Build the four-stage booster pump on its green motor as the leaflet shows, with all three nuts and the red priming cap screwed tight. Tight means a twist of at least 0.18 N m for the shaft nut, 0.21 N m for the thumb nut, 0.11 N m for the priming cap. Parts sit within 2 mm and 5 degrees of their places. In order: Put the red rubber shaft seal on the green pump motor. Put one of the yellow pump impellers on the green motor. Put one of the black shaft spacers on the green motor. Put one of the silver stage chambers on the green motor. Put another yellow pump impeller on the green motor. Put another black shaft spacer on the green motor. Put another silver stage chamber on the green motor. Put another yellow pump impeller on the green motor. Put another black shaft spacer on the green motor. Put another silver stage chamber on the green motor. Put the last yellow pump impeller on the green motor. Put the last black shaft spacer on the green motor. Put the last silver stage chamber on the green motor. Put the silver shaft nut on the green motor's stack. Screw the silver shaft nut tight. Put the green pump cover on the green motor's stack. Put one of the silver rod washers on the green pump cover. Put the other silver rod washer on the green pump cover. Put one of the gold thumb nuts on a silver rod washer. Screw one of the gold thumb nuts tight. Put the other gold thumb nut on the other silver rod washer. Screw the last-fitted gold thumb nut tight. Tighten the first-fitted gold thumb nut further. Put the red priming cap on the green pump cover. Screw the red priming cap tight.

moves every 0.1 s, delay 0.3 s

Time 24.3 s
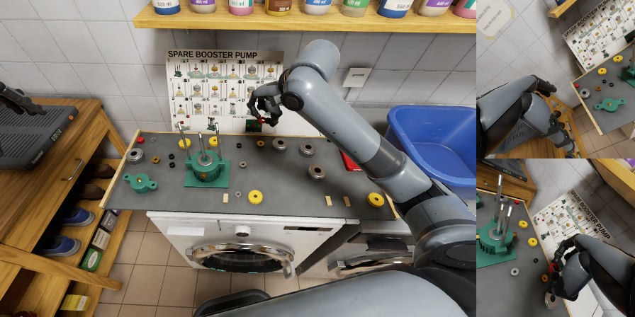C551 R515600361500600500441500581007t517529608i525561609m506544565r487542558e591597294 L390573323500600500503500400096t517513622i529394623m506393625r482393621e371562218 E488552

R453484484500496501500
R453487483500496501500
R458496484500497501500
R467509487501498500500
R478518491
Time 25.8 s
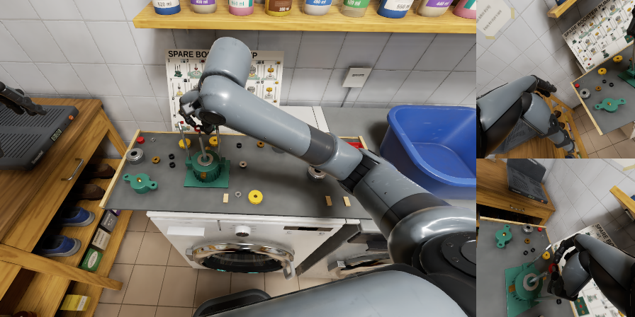C551 R474596348500600500432500573007t517529608i525560609m506544565r487542558e566594309 L390573323500600500503500400096t517513622i529394623m506393625r482393621e371562218 E488552

R500507500
R500508500
R500512500501500501500
R501517500501501502500
R501522500500501503500
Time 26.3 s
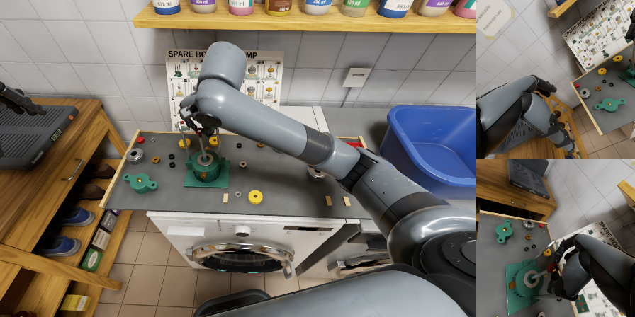C551 R474600348505600499432504573007t517529608i525560609m506544565r487542558e565594310 L390573323500600500503500400096t517513622i529394623m506393625r482393621e371562218 E488552

R500523500500500503500
R500519500501500502500
R500513500t501504499i499496498
R500509500
R500506500
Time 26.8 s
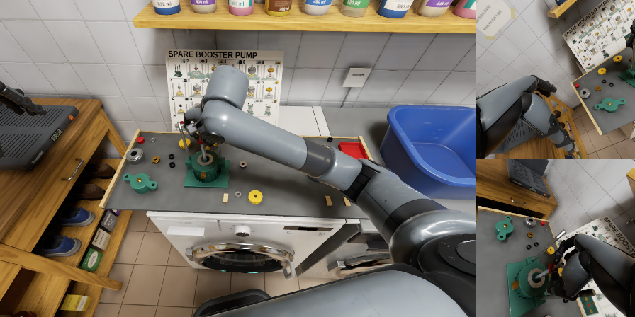C551 R474609348501600500432501573007t517529608i525560609m506544565r487542558e568599305 L390573323500600500503500400096t517513622i529394623m506393625r482393621e371562218 E488552

R500503500
hold
hold
hold
hold
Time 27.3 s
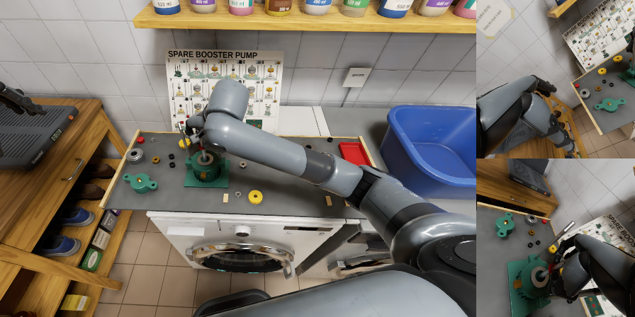C551 R474614348500600500432500573007t517529608i525560609m506544565r487542558e570601303 L390573323500600500503500400096t517513622i529394623m506393625r482393621e371562218 E488552

Lr501508501
Lr503537497
Lr505562472
Lr504554451
Lr502529454
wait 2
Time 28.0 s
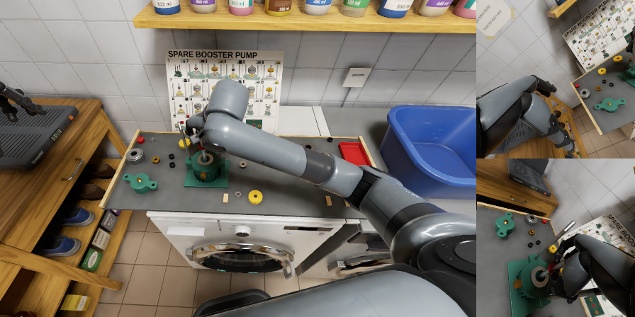C551 R474614348500600500432500573007t517529608i525560609m506544565r487542558e570601303 L390573323500600500503500400096t517513622i529394623m506393625r485432616e371562218 E488552

Lr500500495
Rt501502499i500498499 L504497503500501500500t500495501i499505501m500506500r500499496
Rt500500499i500499500 L509491509500504500500t500489502i499511501m500511500
R500494500t500499500i500501500 L517493517500508500500t500487502i499511501m500512500
R500484500t500498500i500502500 L525505525500512500500t500488501i499512500m500512500
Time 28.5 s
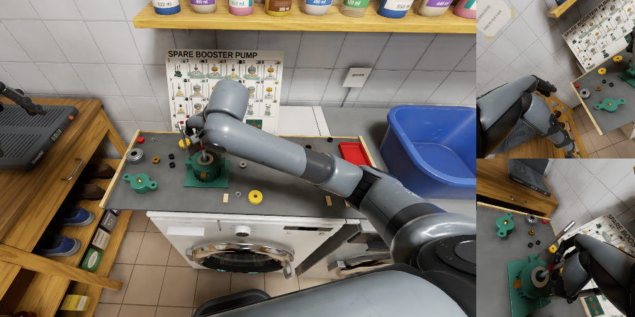C551 R474614348500600500432500573007t517529608i525560609m506544565r487542558e570601303 L390573323500600500503500400096t517513622i529394623m506393625r487460570e371562218 E488552

R500472500499500500500t500497500i500503500 L529517529501515500500i499512500m500512500
R500464500t500495500i501507500m500500502r500499502 L530524530501516500500i499511500m500511500
R502459502t500493500i501509500m500500506r500499505 L530527530501517500500t500497498i500504500m500505500
R505457505t500496500i501508500m500499507r500499506 L528528528502518500500t500495500m500501500
R513461511500499499500m500500506r500499505 L528528526502518500500t500491500i500506499m500505499r500500499
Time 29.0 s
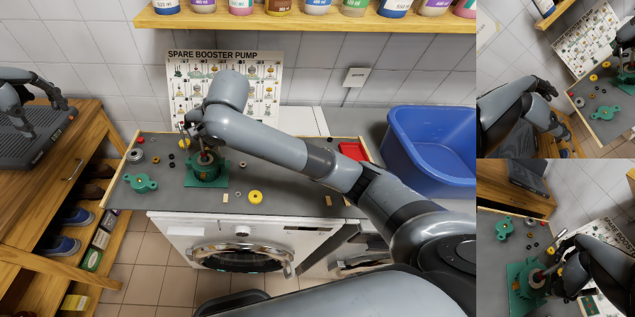C551 R474607348500600500432500573010t517527608i525561609m506544565r487542558e568599306 L400574333499600500486500401069t517497625i527411625m506410625r487460567e370556228 E488552

R523469520500498500500m500500504r500499504 L527527524502518501500t500499500i500502500m500502500r500501500
R530476526499498500500 L525526523501518501500t500497499
R534481529500498500500 L524526523501518501500t500490499i500504500m500505500r500500499
R534484530500498500500 L523527523501518500500t500498500i500499500m500499500r500499500
R534487531500498500500 L522527522502517500500m500499500
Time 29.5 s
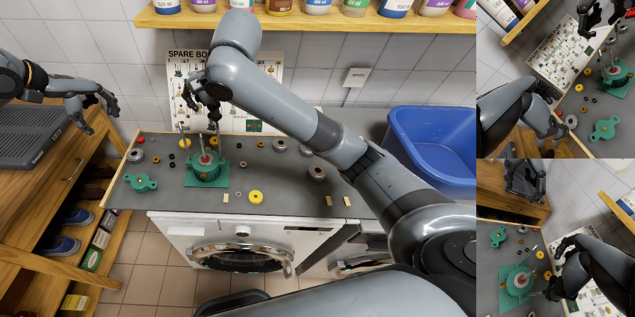C551 R480587353501600500431500572020t517521608i526571609m506544573r487540565e567590312 L415589348499600501455500411054t517490624i527420624m506418624r487460566e374568246 E488552

R533491530500498500500 L522528522502517500500r500500501
R533496529500498500500 L523528522501518501500
R529503525501498501500 L523529522501518501500
R522511519 L523531523501517501500
R513512511500499500500 L524533523501517501500
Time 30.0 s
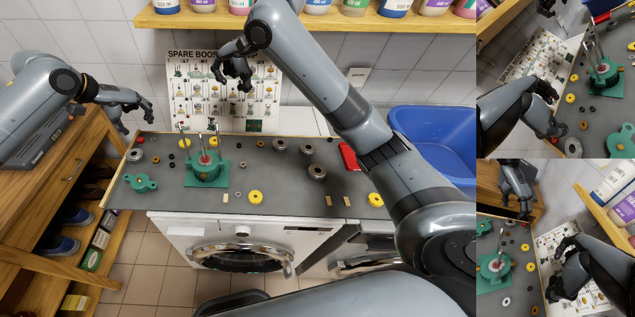C551 R498578369500600499428501570020t517521608i526571609m506544574r487540566e574584313 L427604360499600503428501431053t517488624i527418625m506418624r487459567e382577261 E488552

R505506504 L524534523502517501500
L523535522502516500500
L520535521501514500500
L516531516501511501500
R500500500 L511525511501508501500
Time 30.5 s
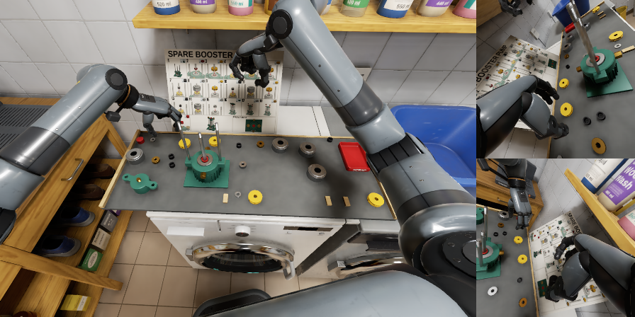C551 R508582378500600500426500568020t517521608i526571609m506544574r487540566e578585311 L440622373498600505409500458054t517489624i527418625m506418624r487460567e397581277 E488552

L506517506501504501500
hold
L499501500501500500500
hold
hold
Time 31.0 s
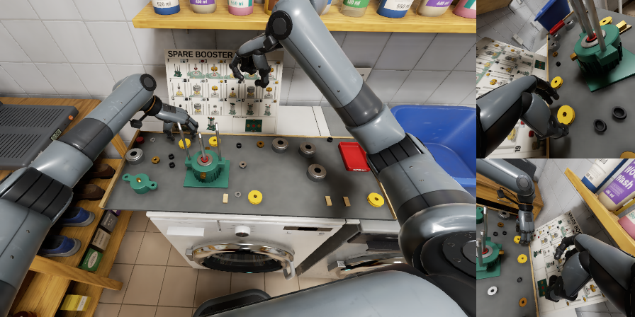C551 R508582378500600500427500568020t517521608i526571609m506544574r487540566e578585310 L448637381499600506403500476054t517489624i527418625m506418624r487460567e413582288 E488552

L500501500500507500500
L500503499500515500500
L500504499500518500500
L500504500500517501500
L500503500500515501500
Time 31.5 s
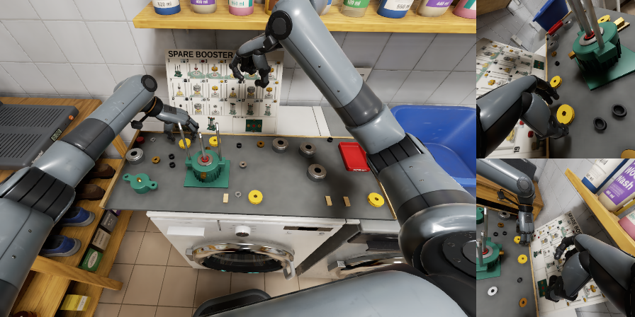C551 R508582378500600500427500568020t517521608i526571609m506544574r487540566e578585311 L448638381499600506402500480054t517489624i527418625m506418624r487460567e414582289 E488552

L500502498499511500500e540476516
hold
L500500499500501501500e507496502
hold
hold
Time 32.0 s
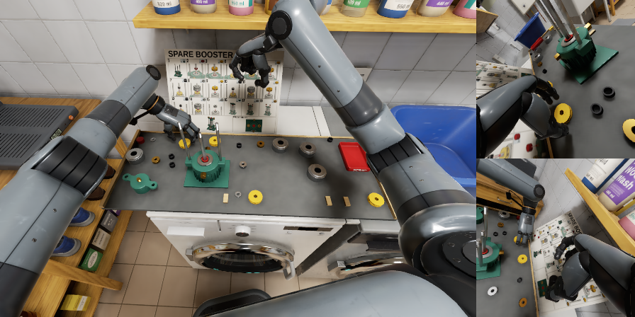C551 R508582378500600500427500568020t517521608i526571609m506544574r487540566e578585311 L448639380501600506400500509054t517489624i527418625m506418624r487460567e431572298 E488552

hold
L500500500500500500500
hold
L500500499
hold
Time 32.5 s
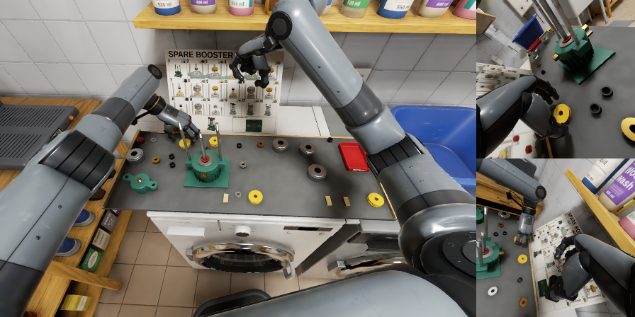C551 R508582378500600500427500568020t517521608i526571609m506544574r487540566e578585311 L449640380500600506401500510054t517489624i527418625m506418624r487460567e433571298 E488552

hold
hold
hold
R500499500e499501502 L500499500e493507498
Re498503503 Le486514496
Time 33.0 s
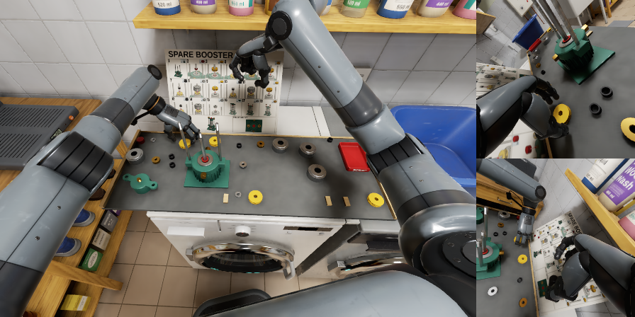C551 R508582378500600500427500568020t517521608i526571609m506544574r487540566e578585311 L449640380501600506401500510054t517489624i527418625m506418624r487460567e432572298 E488552

Re498506504 Le484518495
Re497507505 Le486518496
Re497507506 Le489516497
Re497507505 L501500500e492514498
R500500500e498506504 Le494511499
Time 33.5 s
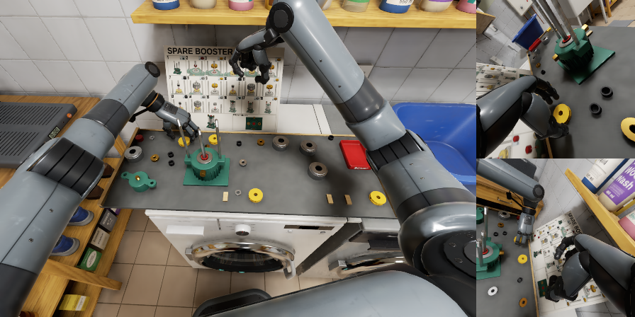C551 R507578378500600500427500568020t517521608i526571609m506544574r487540566e578582312 L448636380500600506401500510054t517489624i527418625m506418624r487460567e428573297 E488552

Re499504502 L500500499
hold
hold
hold
hold
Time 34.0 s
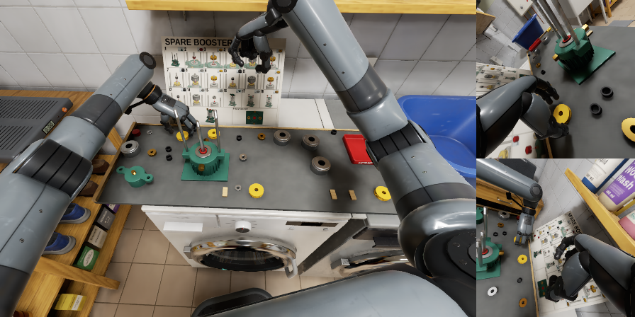C551 R507572378500600500427500568020t517521608i526571609m506544574r487540566e576579314 L449630380500600506401500510054t517489624i527418625m506418624r487460567e423573295 E488552

L500501500500493500500
L500502500500485500500
L499502500500482500500
L500502500500482500500
L501502500500482500500
R501500500 L501502500500482500500
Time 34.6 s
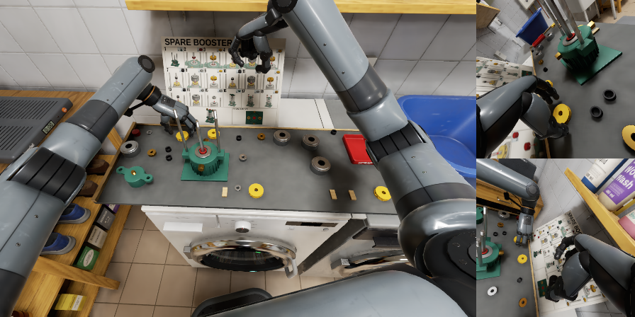C551 R507572378500600500427500568020t517521608i526571609m506544574r487540566e576579314 L448630380499600506400499499054t517489624i527418625m506418624r487460567e418577293 E488552

L501502500500482499500
L500502500500482499500
L500502500501482500500
L500502500501482500500
L501502499500483500500
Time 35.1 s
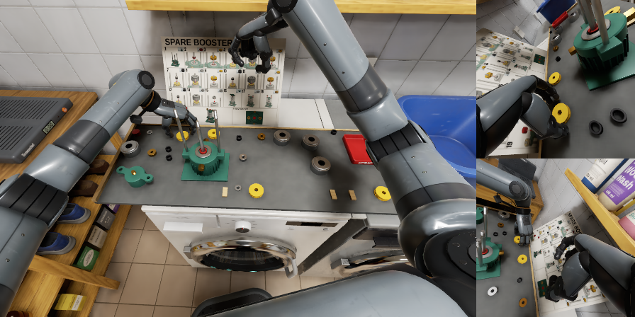C551 R507572378500600500427500568020t517521608i526571609m506544574r487540566e576579314 L448631380497600505406499466054t517489624i527418625m506418624r487460567e410584285 E488552

L501502500500483500500e492505491
L501502500500482499500
L501502500501483499500
L500504500501489500500
L500506500
